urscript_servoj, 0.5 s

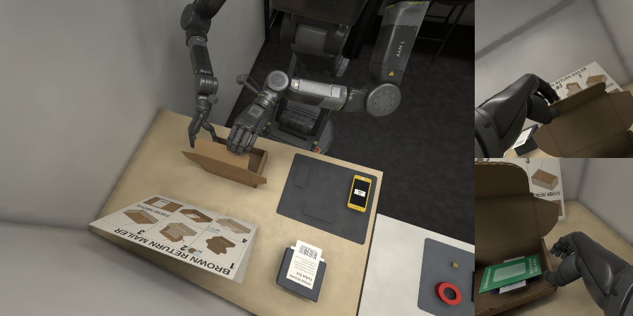R joints 33 40 -54 96 15 -47 94, 547 -168 875, 27 50 -83, 90 -44 3, 41, tips 16 19 124, 21 74 126, 4 75 125, -12 75 122, -27 77 109. L joints 42 15 -66 101 -36 -68 84, 564 -14 1041, 75 -13 -65, -66 -10 -75, 15, tips 14 -30 124, 20 -60 125, 4 -61 125, -14 -62 123, -28 -61 109. Torso joints 385. Base. Camera 764 217 1637, -27 -31 -91, -50 86 -14
servoj([0.5783, 0.7033, -0.9406, 1.6690, 0.2673, -0.8234, 1.6472]) # right
rq_move(147) # right
set_thumb([0.016, 0.019, 0.124]) # right
set_index([0.021, 0.074, 0.126]) # right
set_middle([0.004, 0.075, 0.125]) # right
set_ring([-0.012, 0.075, 0.122]) # right
set_little([-0.027, 0.077, 0.109]) # right
servoj([0.7309, 0.2671, -1.1456, 1.7569, -0.6202, -1.1909, 1.4587]) # left
rq_move(214) # left
set_thumb([0.014, -0.030, 0.124]) # left
set_index([0.020, -0.060, 0.125]) # left
set_middle([0.004, -0.061, 0.125]) # left
set_ring([-0.014, -0.062, 0.123]) # left
set_little([-0.028, -0.061, 0.109]) # left
set_torso([0.385])
set_base([0.000, 0.000, 0.0000])

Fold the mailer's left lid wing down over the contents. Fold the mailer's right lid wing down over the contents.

servoj([0.6925, 0.7972, -0.9445, 1.7247, 0.4924, -0.8367, 1.5138]) # right
rq_move(149) # right
set_thumb([0.015, 0.019, 0.124]) # right
servoj([0.6924, 0.3663, -1.0029, 1.9598, -0.3490, -1.3139, 1.4416]) # left
rq_move(146) # left
set_thumb([0.015, -0.019, 0.124]) # left
set_index([0.021, -0.074, 0.126]) # left
set_middle([0.004, -0.074, 0.125]) # left
set_ring([-0.013, -0.075, 0.122]) # left
set_little([-0.028, -0.076, 0.109]) # left
set_base([0.000, 0.000, 0.0001])
